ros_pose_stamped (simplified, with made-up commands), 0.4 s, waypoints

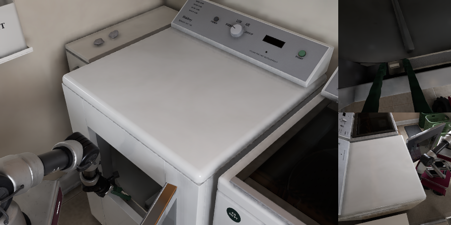R 296 548 368, 44 37 -82, 64 -76 1, 51. Camera 450 -563 1763, 4 77 -63, 100 -6 0
pose: {position: {x: 0.2958, y: 0.5480, z: 0.3680}, orientation: {x: -0.895, y: -0.328, z: -0.284, w: 0.100}}
gripper: {position: 0.0512}

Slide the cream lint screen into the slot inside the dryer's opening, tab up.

pose: {position: {x: 0.2937, y: 0.5459, z: 0.3793}, orientation: {x: -0.895, y: -0.328, z: -0.285, w: 0.101}}
gripper: {position: 0.0517}
